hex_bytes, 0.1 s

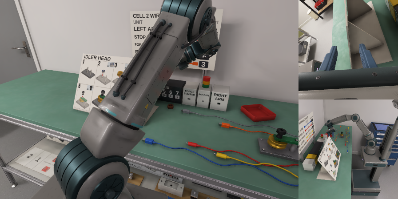R 44 235 749, -87 47 10, 36 49 79, 45. Base. Camera 468, -1 46 89, 100 2 0

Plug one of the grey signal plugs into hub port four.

7FE7FF861800800800983800800800
